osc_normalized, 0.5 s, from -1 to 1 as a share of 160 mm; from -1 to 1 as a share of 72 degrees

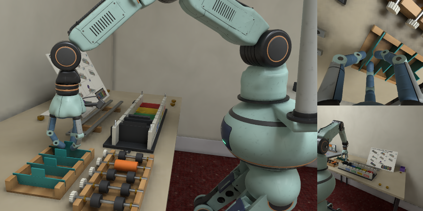R 534 251 51, 0 0 -100, 1 100 0, 22, tips 0 -19 146, 17 10 146, -16 9 146. Base. Camera 222 853 368, 10 -96 -28, -99 -12 7

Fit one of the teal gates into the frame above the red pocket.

[0.000, 0.000, 0.000, 0.000, 0.000, 0.000, 0.90, 0.000, 0.053, 0.001, -0.037, -0.019, 0.001, 0.041, -0.027, 0.002, 0.000, 0.000, 0.000]
